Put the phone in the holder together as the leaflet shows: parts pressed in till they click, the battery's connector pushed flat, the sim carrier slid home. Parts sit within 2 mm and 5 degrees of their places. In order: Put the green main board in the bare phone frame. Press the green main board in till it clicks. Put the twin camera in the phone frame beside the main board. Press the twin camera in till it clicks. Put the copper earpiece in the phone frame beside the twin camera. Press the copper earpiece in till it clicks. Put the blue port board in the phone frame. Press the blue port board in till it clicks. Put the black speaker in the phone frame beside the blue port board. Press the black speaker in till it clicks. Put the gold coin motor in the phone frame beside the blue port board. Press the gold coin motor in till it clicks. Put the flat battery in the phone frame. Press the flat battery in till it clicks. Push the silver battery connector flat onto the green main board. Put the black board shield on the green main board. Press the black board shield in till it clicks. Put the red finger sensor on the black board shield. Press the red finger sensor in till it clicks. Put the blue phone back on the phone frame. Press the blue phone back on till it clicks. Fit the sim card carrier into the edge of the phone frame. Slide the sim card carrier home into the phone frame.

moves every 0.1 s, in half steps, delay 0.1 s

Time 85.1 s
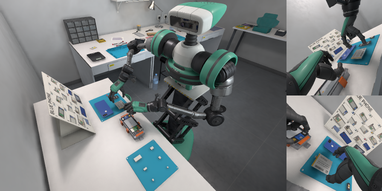C540 R456664434500600499419499441071t515504624i524590625m506589625r490540566l479539560e482611535 L480663401441581504581559494012t552448606i517399619m504443612r489458591l479462570e609658390

Lt496456471i508477486m501428484r495414498l481423511
Lt489474482i504491492m501471483
Lt494490492i500499499m500494495l497481489
Lt498507506i494521517m499520512r500506504l500498498
Lt494523513i491555528m500567516r502546517l502517509
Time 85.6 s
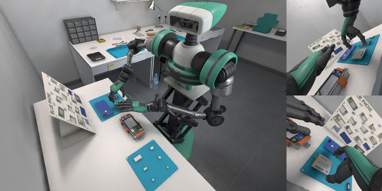C540 R456664434500600499420499441071t515504624i524590625m506589625r490540566l479539560e482611536 L480663401441581504581559494022t559399576i524366607m504358612r483364606l460384592e609658390

Lt483536513i493578520m501595482r505586495l511558507
Lt471544501i497562506m502574456r506582457l516573477
Lt473536496m501532458r504544451l513552461
Lt482521494i500510498m501506482l508517468
Li500504499r501501493l503501487
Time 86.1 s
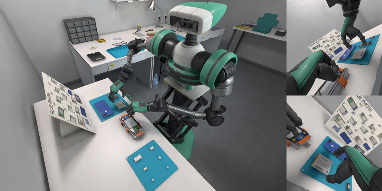C540 R456664434500600499420499441071t515504624i524590625m506589625r490540566l479539560e482611536 L480663401441581504581559494000t528450584i516446626m506456580r490460573l476462570e609658390

Lt496504497i501505499m500500495r500500495l501500494
L502504499i501505499l500499496
L505514497500498500500
L509522495r500500499
L509524495499498498500
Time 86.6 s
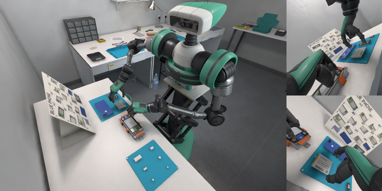C540 R456664434500600499420499441071t515504624i524590625m506589625r490540566l479539560e482611536 L481665400441581504581559494000t522456580i518453624m506456574r490460567l477461560e610658390

L504526496
L501530497500498500500
L500532500
L502542499
R497516499 L499548498i500499500
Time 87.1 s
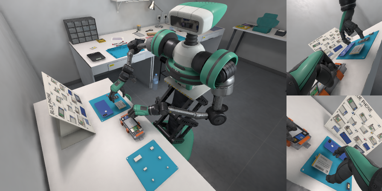C540 R456664434500600498420499441071t515504624i524590625m506589625r490540566l479539560e482611535 L482669400440580503580560495000t521456580i517451625m506456574r490460566l477461560e613658391

R495540498 Li499500500
R493550499 L493532499i500501500
R495540498 L493508499
R495524498 L490486498i501505499
R496514497 L493462499i501506498
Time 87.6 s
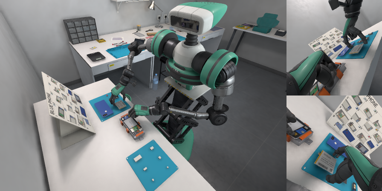C540 R456672434500600499420499441071t515504624i524590625m506589625r490540566l479539560e483614535 L482669400441580503580559495000t521456580i517449625m506456574r490460566l477461560e614658391

R500506500 L498456501
L503474501i499500500
Li500499501
hold
Rt500504500i500497500m500497500
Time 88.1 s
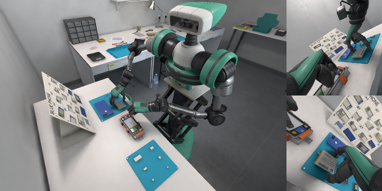C540 R456674434500600499419499441071t515504624i524590625m506589625r490540566l479539560e483615535 L482663400442581503581558495000t521456580i517453624m506456574r490460566l477461560e611658391

Rt500506500i500495500m500495500
Rt500506500i500495500m500495500 L500500500
Rt500505500i500495500m500495500
Rt500505500i500495500m500495500
Rt500504500i500495500m500495500
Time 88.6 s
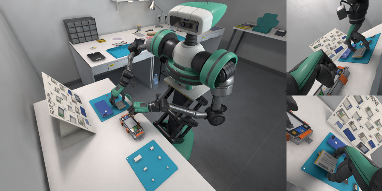C540 R456674434500600499419499441058t515511624i524583625m506583625r490540566l479539560e483615535 L482663400442581503581558495000t521456580i518454624m506456574r490460566l477461560e611658391

Rt500502500i500499500m500499500
Rt500509500i499497500m500498500r500501498l500501499
Rt500515499i499495500m500495499r500500497l501500497
Rt501516499i499494500m500494499r500500497l501501497
Rt501515498i500492499m500492498r500500497
Rr500500497l501500498
Rr500500497l500500498
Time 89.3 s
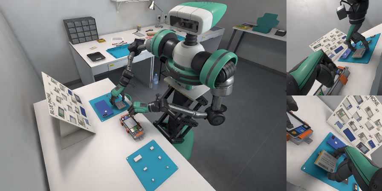C540 R456674434500600499420499441055t515512624i524581625m506582625r490540562l479540556e483615535 L482663400442581503581558495000t521456580i518454624m506456574r490460566l477461560e611658391

Rr500500497l500500498
hold
Rr500501497l500501498
hold
R500498500 L504498494
R500492500r500501499l500501498 L521496462
